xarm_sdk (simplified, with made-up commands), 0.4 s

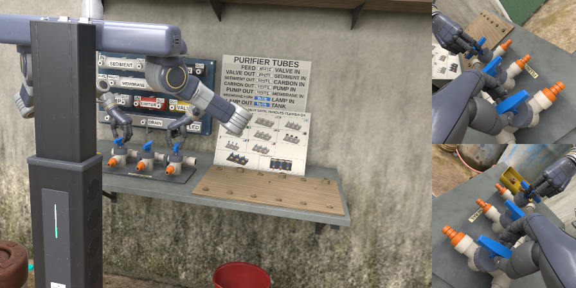R 491 -122 129, 0 0 -100, -14 99 0, 14, tips 15 31 124, 25 60 125, 5 60 125, -10 42 56, -22 42 51. L 488 125 127, 0 0 -100, 13 99 0, 14, tips 15 -32 123, 23 -61 125, 5 -61 125, -10 -43 56, -22 -42 51. Base. Camera -1054 -599 582, 95 19 -26, 21 -97 7
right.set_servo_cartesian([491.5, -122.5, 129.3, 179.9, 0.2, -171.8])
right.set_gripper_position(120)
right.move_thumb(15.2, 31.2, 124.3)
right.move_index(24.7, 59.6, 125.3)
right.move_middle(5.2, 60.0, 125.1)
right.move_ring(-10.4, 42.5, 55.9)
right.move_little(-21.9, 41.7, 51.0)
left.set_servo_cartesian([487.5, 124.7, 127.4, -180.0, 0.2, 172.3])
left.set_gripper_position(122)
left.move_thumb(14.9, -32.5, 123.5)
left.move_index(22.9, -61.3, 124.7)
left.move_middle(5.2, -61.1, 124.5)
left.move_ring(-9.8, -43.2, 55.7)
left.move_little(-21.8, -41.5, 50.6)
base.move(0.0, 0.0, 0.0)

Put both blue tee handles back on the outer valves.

right.set_servo_cartesian([490.9, -122.4, 117.2, 180.0, 0.2, -171.8])
right.set_gripper_position(3)
right.move_thumb(18.4, 61.5, 112.0)
right.move_index(21.2, 43.3, 118.5)
right.move_middle(5.0, 45.5, 118.2)
right.move_ring(-10.1, 42.4, 55.9)
right.move_little(-21.4, 41.3, 51.8)
left.set_servo_cartesian([487.5, 124.5, 114.9, -180.0, 0.2, 172.3])
left.set_gripper_position(0)
left.move_thumb(17.5, -59.5, 112.5)
left.move_index(21.1, -47.2, 119.5)
left.move_middle(5.5, -48.5, 119.1)
left.move_ring(-9.9, -42.6, 56.0)
left.move_little(-21.5, -41.5, 50.5)
base.move(0.0, 0.2, 0.0)
